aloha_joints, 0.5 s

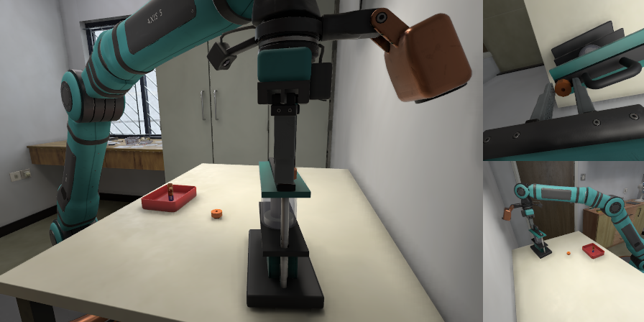R joints 18 31 50 0 98 -26, 904 -282 1018, 0 -1 -100, -13 99 -1, 31. Camera 961 -565 1090, -36 91 -22, 93 36 -2
[0.321, 0.548, 0.879, -0.006, 1.709, -0.452, 0.28]

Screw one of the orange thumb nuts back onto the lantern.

[0.323, 0.550, 0.876, -0.001, 1.711, -1.762, 0.28]
